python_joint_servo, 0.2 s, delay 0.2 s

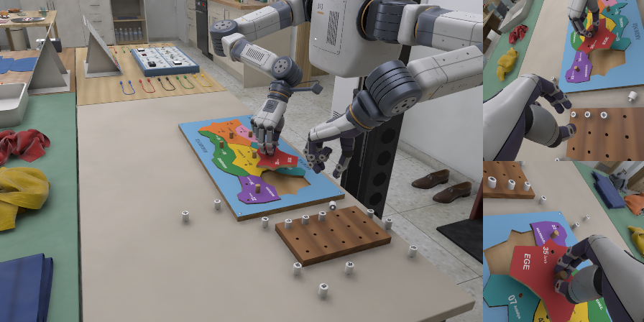R joints 74 -2 -102 103 -145 72 -100, 395 190 81, 0 2 -100, 81 59 1, 5, tips 15 37 124, 24 58 125, 6 57 125, -11 42 56, -22 42 51. L joints 91 98 -100 99 123 -65 -69, 400 479 169, 0 0 -100, -50 87 0, 23, tips 15 -28 125, 24 -66 125, 7 -66 125, -10 -40 66, -21 -39 60. Torso joints 699. Base. Camera 823 1079 549, -32 -83 -46, -94 35 1
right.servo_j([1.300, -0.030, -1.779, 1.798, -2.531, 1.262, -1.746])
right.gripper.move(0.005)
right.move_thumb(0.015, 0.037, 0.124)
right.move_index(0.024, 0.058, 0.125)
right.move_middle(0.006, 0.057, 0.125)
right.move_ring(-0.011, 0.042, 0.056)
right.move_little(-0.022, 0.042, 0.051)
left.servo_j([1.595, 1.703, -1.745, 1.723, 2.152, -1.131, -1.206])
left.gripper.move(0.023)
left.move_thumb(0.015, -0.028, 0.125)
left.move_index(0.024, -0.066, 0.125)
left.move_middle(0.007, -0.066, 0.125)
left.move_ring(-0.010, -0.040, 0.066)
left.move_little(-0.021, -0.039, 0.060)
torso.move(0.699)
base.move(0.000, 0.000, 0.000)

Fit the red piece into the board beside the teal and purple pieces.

right.servo_j([1.189, -0.050, -1.649, 1.649, -2.417, 1.045, -2.303])
right.gripper.move(0.000)
right.move_thumb(0.016, 0.048, 0.120)
right.move_index(0.023, 0.053, 0.123)
right.move_middle(0.006, 0.051, 0.122)
right.move_ring(-0.011, 0.043, 0.056)
left.servo_j([1.595, 1.703, -1.746, 1.722, 2.152, -1.131, -1.208])
left.gripper.move(0.024)
left.move_little(-0.022, -0.040, 0.059)
